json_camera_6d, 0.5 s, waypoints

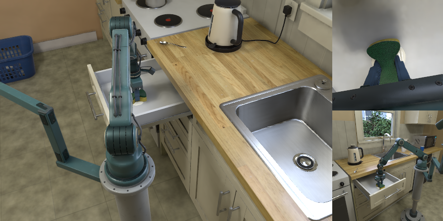R -142 -69 1490, 2 74 67, 37 62 -69, 30. Camera 1731, -3 -74 -67
{"arm": {"position": [-0.142, -0.069, 1.490], "rotation": [0.929, -0.266, 0.258, 0.370, 0.621, -0.692], "gripper": 0.030}}

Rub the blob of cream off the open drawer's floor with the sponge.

{"arm": {"position": [-0.151, -0.081, 1.510], "rotation": [0.929, -0.266, 0.258, 0.369, 0.620, -0.692], "gripper": 0.029}}
